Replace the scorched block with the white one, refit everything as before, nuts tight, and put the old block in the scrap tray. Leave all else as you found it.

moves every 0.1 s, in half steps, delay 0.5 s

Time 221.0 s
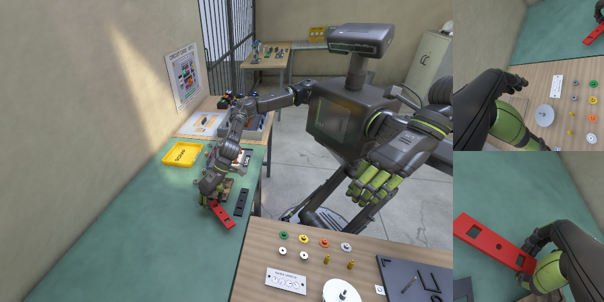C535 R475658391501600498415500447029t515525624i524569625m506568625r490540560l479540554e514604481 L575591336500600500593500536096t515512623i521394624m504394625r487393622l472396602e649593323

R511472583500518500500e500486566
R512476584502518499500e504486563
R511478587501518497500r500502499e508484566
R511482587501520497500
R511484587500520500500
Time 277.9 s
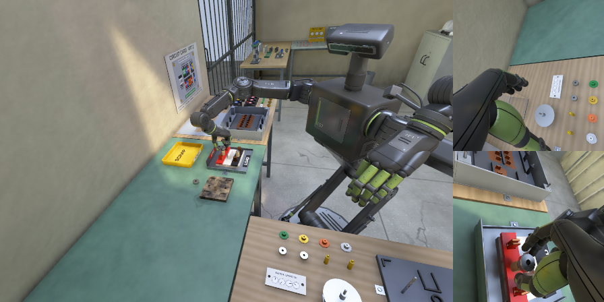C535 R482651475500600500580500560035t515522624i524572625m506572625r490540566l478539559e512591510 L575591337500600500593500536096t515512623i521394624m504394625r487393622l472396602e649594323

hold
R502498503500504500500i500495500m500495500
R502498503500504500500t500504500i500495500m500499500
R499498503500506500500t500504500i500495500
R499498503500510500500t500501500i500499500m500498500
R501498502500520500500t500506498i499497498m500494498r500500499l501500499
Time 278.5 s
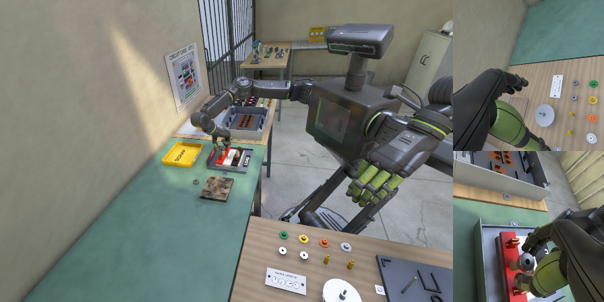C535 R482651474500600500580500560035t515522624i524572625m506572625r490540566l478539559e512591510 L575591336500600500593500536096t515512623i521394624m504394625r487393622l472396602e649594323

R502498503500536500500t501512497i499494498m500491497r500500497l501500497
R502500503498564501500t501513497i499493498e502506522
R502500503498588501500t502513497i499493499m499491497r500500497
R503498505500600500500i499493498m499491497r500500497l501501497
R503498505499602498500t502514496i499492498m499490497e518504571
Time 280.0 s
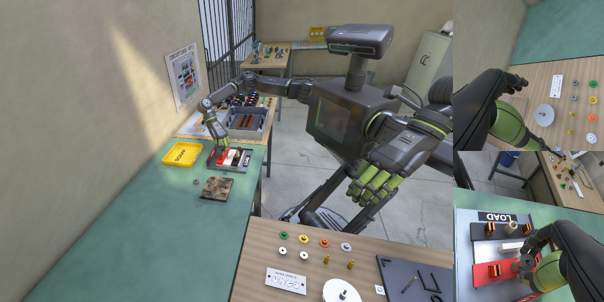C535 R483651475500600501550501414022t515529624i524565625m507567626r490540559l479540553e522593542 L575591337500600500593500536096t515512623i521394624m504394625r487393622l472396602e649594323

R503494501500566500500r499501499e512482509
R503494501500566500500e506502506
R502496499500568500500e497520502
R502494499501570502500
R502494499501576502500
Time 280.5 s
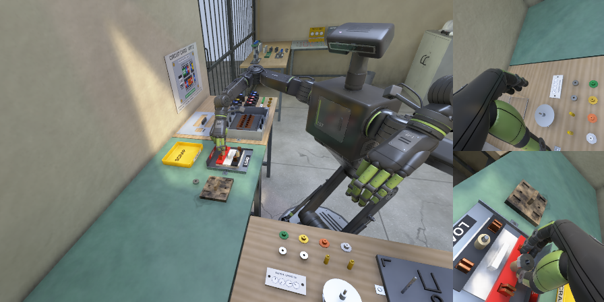C535 R483652474501600501468501405022t515529624i524565625m506567626r490541557l478541551e533589556 L575591337500600500593500536096t515512623i521394624m504394625r487393622l472396602e649593323

R502496499500586500500
R501496497498596501500
R501496497500600500500
R499496498499602498500e448484412
R500496500499604498500
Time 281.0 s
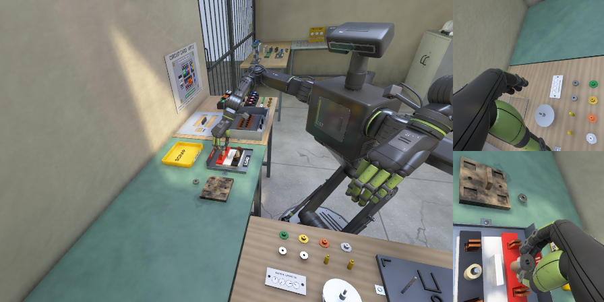C535 R483652474501600501422501438022t515529624i524565625m506567626r490542556l478542551e534589557 L575591337500600500593500536096t515512623i521394624m504394625r487393622l472396602e650593323

R500496500502604499500
R500498500501602497500e465500413
R501500502501602497500e476484419
R501500502501602497500e485466418
R501500502501604497500t504516495i498493498r500501500e490468424
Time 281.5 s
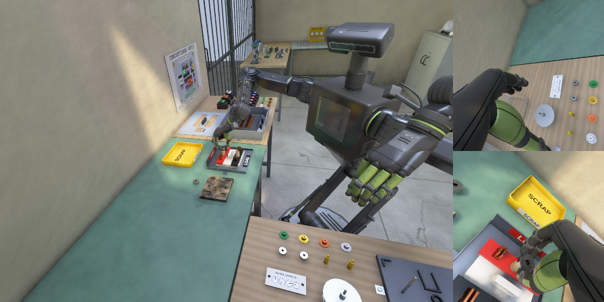C535 R482652474501600499404501529022t515529624i524564625m506567626r490542556l478542551e522586541 L575591337500600500593500536096t515512623i521394624m504394625r487393622l472396602e649593323

R501500502499604498500e494480438
R501500502499586498500e497488453
R501498502499546498500
R503498501499514498500
hold
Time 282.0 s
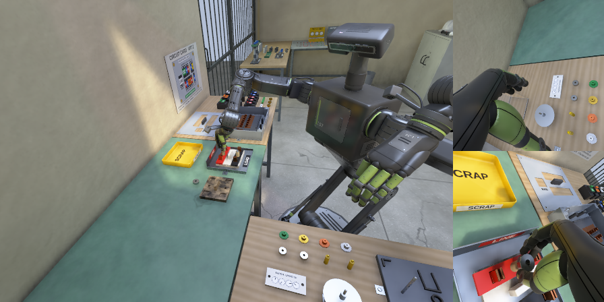C535 R482651474500600500470500595022t514529624i524564625m506567626r490542556l478542551e514583519 L575591337500600500593500536096t515512623i521394624m504394625r487393622l472396602e649593323

hold
R503500501499494498500t501509498i499495499m500494498
R502498499500484500500t500502500i500499500m500499500
R502498499498450501500t499498500i500502500m500502500
R502498499498412501500t499496500i500503500m500504500e511474529
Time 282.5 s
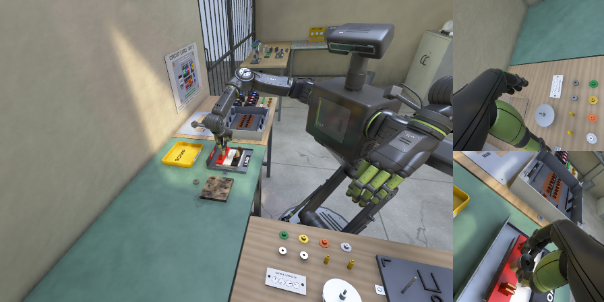C535 R482651474500600500528500596022t516529624i523565625m506567626r490543556l478542551e514580509 L575591336500600500593500536096t515512623i521394624m504394625r487393622l472396602e649593323

R503498498498396501500t499494500i500505500m500505500r500499501l500499501
R504498500500396500500t499494500i500505500m500504500r500498504
R503498501500396500500t499497500m500502499l500499504
R503496501498396501500i500501499m500500499r500499507l501499504e523506582
R504496502499396503500l501499506
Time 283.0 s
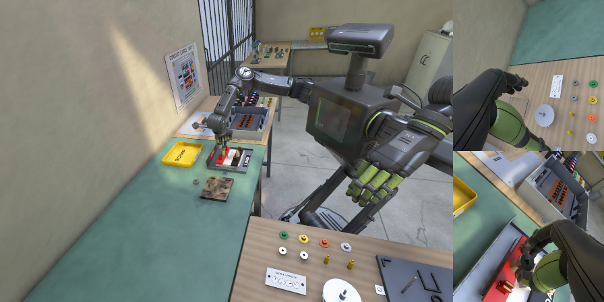C535 R482651474500600500511500599025t517528624i524567626m506568626r490543556l478542551e514579510 L575591337500600500593500536096t515512623i521394624m504394625r487393622l472396602e649593323

R503498505499396503500i500499500r500500504e536538605
R503498505501396502500r500500502l500500503
R503498505501398502500r500500502l500500502
R502496503500406500500
R501498506500416500500e540516553
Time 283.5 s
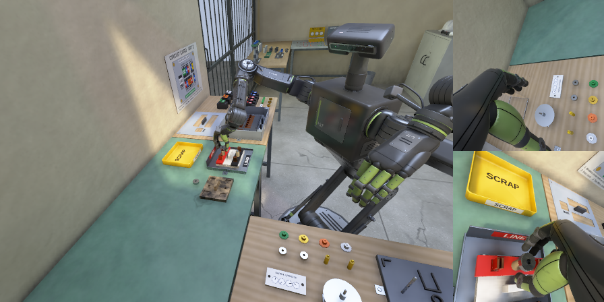C535 R482651473501600500422501563036t515522624i524572626m506573625r490541561l478540554e519575527 L575591336500600500593500536096t515512623i521394624m504394625r487393622l472396602e649593323

R499498506500422500500
R500498504500430500500
R499500506498434501500
R499500506498434501500e502526508
R499500506501434502500
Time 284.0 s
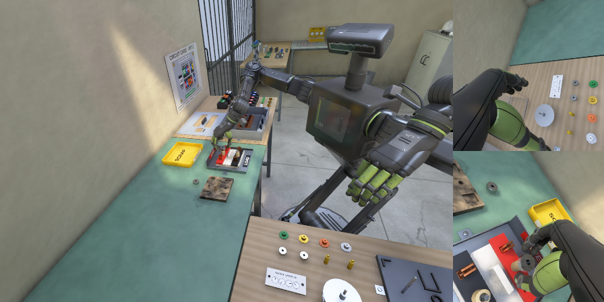C535 R483651474501600501404501472035t515522624i524572626m506573625r490541566l478539559e530584551 L575591337500600500593500536096t515512623i521394624m504394625r487393622l472396602e649593323

R500500504501434502500e489528493
R501498502500430500500e482534485
R501500502502416499500e467538469
R499500503500404500500
R499500503500398500500
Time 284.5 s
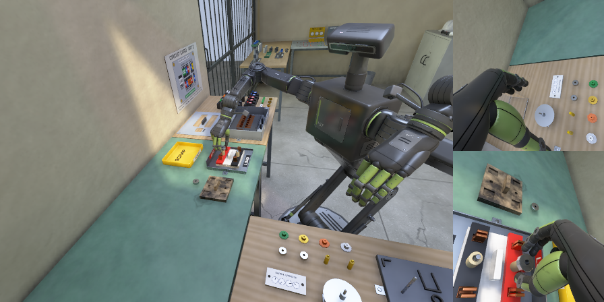C535 R483651474501600500443501418035t515522624i524571626m506573625r490541566l478539559e535588558 L575591337500600500593500536096t515512623i521394624m504394625r487393622l472396602e649593323

R500500500501396502500
R500498500500394500500e450502411
R500500500500394500500
R500498500501394502500e459490403
R501498502501394502500
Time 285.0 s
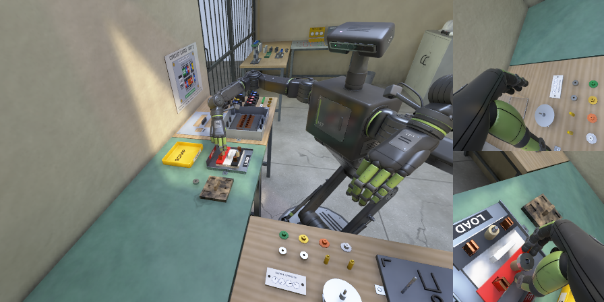C535 R483651475500600501514501401035t515522624i524571626m506573625r490541566l478539559e528596551 L575591337500600500593500536096t515512623i521394624m504394625r487393622l472396602e650593323

R498496501502394503500e477488418
R498500501502394503500
R498498501502394503500e490474442
R498496501502402503500e494464457
R499496503503440501500
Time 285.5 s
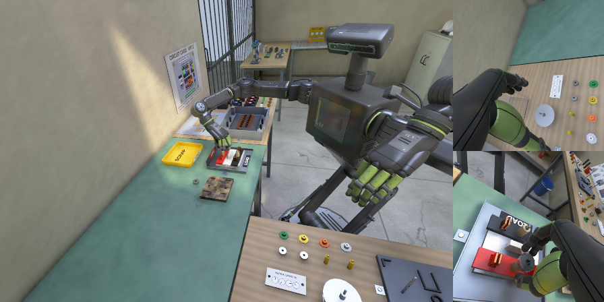C535 R483652475500600499591499459035t515522624i524571626m506573625r490541566l478539559e515597528 L575591337500600500593500536096t515512623i521394624m504394625r487393622l472396602e649593323

R501498502502478499500
hold
hold
hold
hold
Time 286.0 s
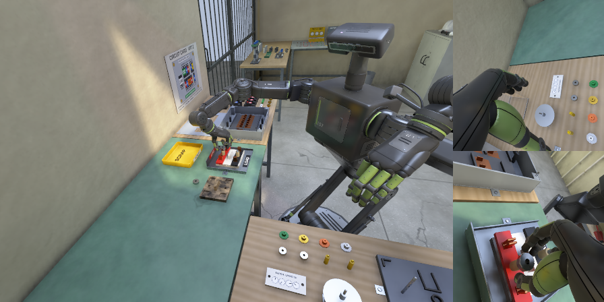C535 R482651474500600499585501552035t515522624i524571626m506573625r490541566l478539559e512592512 L575591336500600500593500536096t515512623i521394624m504394625r487393622l472396602e649593323

R502498503499502503500t500505500i500495500m500496500
R500498504499504503500
R499498503500504500500t500505500i500494500m500496500
R501498502499506498500t500504500i500494500m500496500
R501498502500506500500t500504500i500497500m500495500
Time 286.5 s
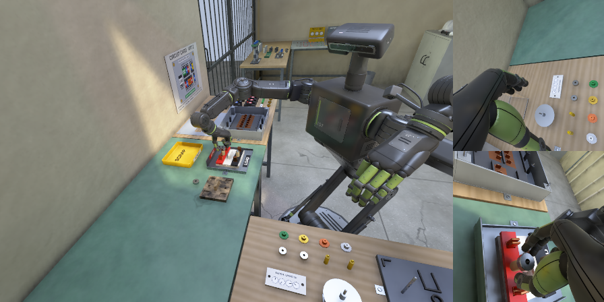C535 R482651474500600500580500560035t515522624i524571626m506573625r490541566l478539559e512591510 L575591337500600500593500536096t515512623i521394624m504394625r487393622l472396602e649593323

R501500502500508500500t499500500m501500500
R501500502500520500500t500506499i499496499m500498499r500500499
R502500503500536500500t501512497i499493498m500495498r500500497l501500497e501498506
R502498503498564501500t502515495i499492497m500493497
R503498505498588501500t503516495i499490497m500492497r500500497
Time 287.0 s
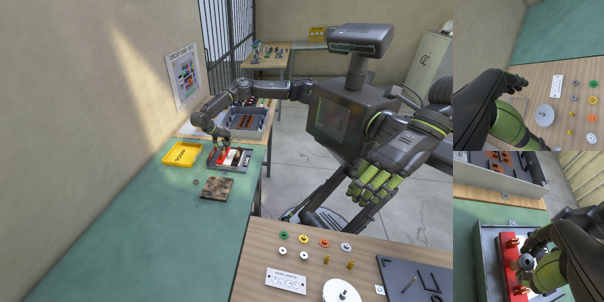C535 R482651474500600500582500558026t515527624i524566626m506569625r490541566l478539559e512592511 L575591337500600500593500536096t515512623i521394624m504394625r487393622l472396602e649593323

R503498505499600498500t503515496r500500497l501500498e508512554
R503496505500602500500t503516496l500500498
R503496505500602500500t503517495i498490497m499492497r500500497l500500498e523498580
R503496505498602501500r500500497l500500498
R502496503498602501500t504517495l500501498
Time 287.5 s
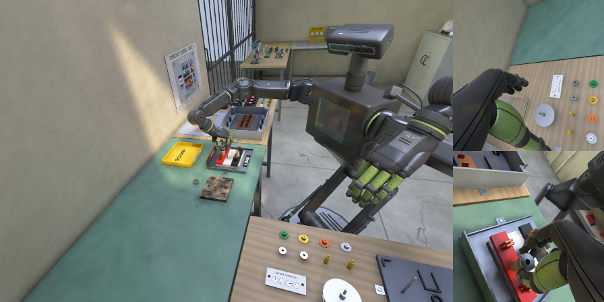C535 R482651475499600500598501522022t514529624i524565625m506567625r490541563l479539557e512592513 L575592336500600500593500536096t515512623i521394624m504394625r487393622l472396602e649594323

R502496503498602501500r500501497l500501498e547490588
R504496502498602501500
R503494501498602501500
R503494501498592501500r500501499l500501499
R503494501499582503500e536478539
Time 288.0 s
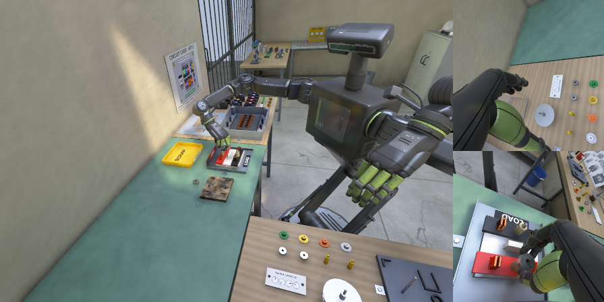C535 R483652475500600501573501432022t514529624i525564625m506567625r490540559l479540554e517594533 L575591336500600500593500536096t515512623i521394624m504394625r487393622l472396602e650593323

R503494501499576503500
R502494499498570501500r499501499e522478520
R502494499498566501500
R504494500500566500500e506502506
R503494498500570500500e498518501
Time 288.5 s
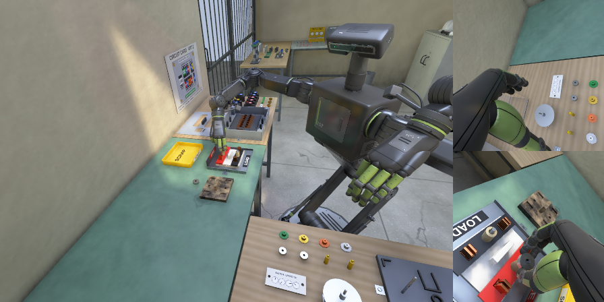C535 R483652475501600501490501401022t515529624i525565626m505567625r490542557l478541552e530592553 L575591337500600500593500536096t515512623i521394624m504394625r487393622l472396602e649594323

R502494499498574501500
R502494499498580501500
R501494497500590500500
R501494497500596500500
R501494497500600500500
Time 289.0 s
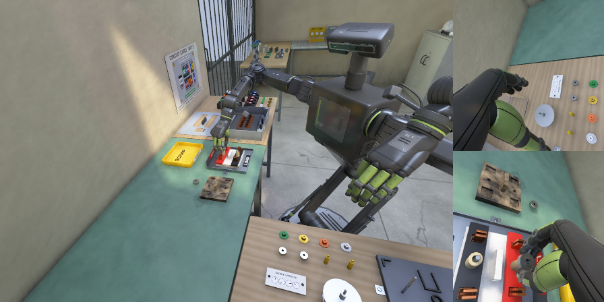C535 R483652474501600501436501423022t515529624i525565626m505567625r490543556l478541551e535588558 L575591337500600500593500536096t515512623i521394624m504394625r487393622l472396602e649593323

R499496498499602498500
R499496498499604498500e453490412
R499496498502604499500
R498498501502602499500e467496417
R498498501501602497500e476482416
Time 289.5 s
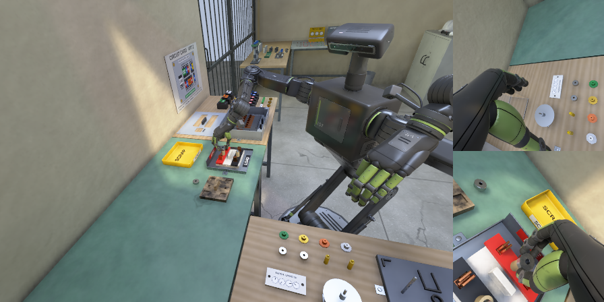C535 R483652474501600500400501502022t515529624i525565626m505567625r489543556l478541551e528588549 L575591337500600500593500536096t515512623i521394624m504394625r487393622l472396602e649593323

R499498503501604497500e485470422
R499498503499604498500e492468430
R500498504499604498500e494476438
R502498503499584498500e497488457
R501498502499542498500
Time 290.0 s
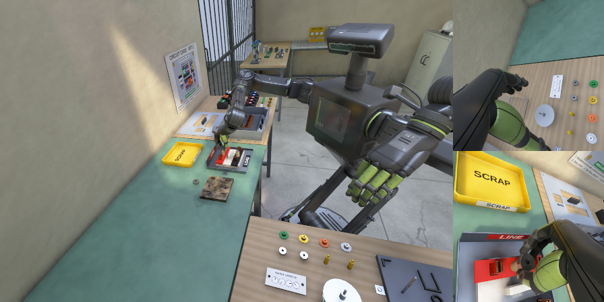C535 R482652474500600499445500584022t515529624i525564625m505566625r489543556l478541551e516587527 L575591337500600500593500536096t515512623i521394624m504394625r487393622l472396602e649593323

R501498502499512498500
hold
hold
R501498502500494500500t502510497i498494498m501496499
R501498502500482500500t500501500i500499500m500499500
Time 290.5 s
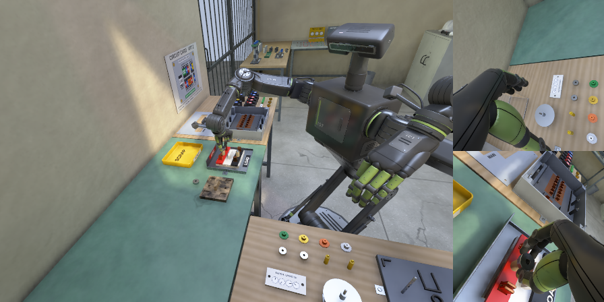C535 R482652474500600500527500596021t515529624i525564625m505567625r489543556l478541551e514580510 L575592336500600500593500536096t515512623i521394624m504394625r487393622l472396602e649593323

R503498501498448501500t500498500i500502500m500502500
R502498499498414501500t499496500i500503500m499504500e511474529
R502498499500398500500t499493500i500506500m500506500r500499502l500500502
R502496499500394500500i499506499m501506500
R503496501498396501500t500497500i499504500m501503500r500498506l501498505e521484565
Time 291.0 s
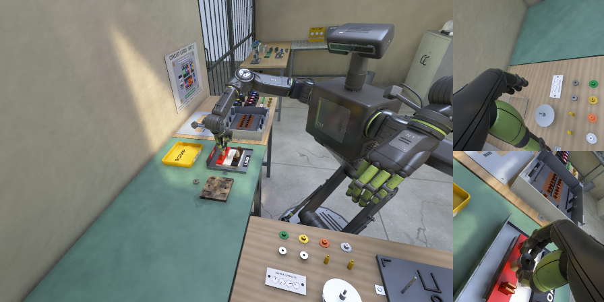C535 R482652474500600500526500597022t516529624i524565625m506567625r489543556l478541551e513581509 L575591336500600500593500536096t515512623i521394624m504394625r487393622l472396602e649593323

R504498502498396501500t500499500i499501500m501499500r500499504l500499503e524504584
R505498504501396502500l501497504
R505498504501396502500r500500502l501499503e534538601
R504496502499396503500l501499503
R501498506498398501500r500500502
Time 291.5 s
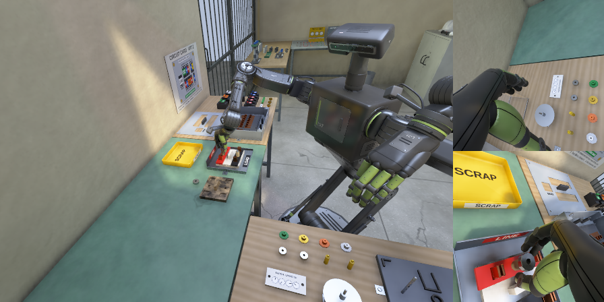C535 R482652474501600500444501583036t515522624i524572625m506574625r490542558l478541553e516576518 L575592336500600500593500536096t515512623i521394624m504394625r487393622l472396602e649593323

R501498506500406500500r500500502
R501498506501414502500r500500502l500500501
R500498504500420500500r500500502
R500498504500428500500e520502521
R498498504498434501500
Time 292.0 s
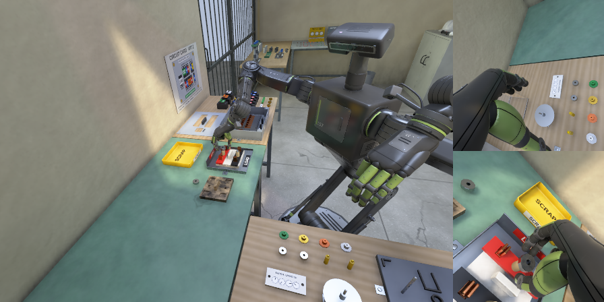C535 R483652473501600500400501498036t515522624i523572626m506572625r490541563l479539558e525581544 L575591337500600500593500536096t515512623i521394624m504394625r487393622l472396602e649593323

R498498504498436501500e501522506
R499500506501434502500e494536501
R501500506501432502500
R500500504500428500500e481534484
R499498503500416500500e469536470
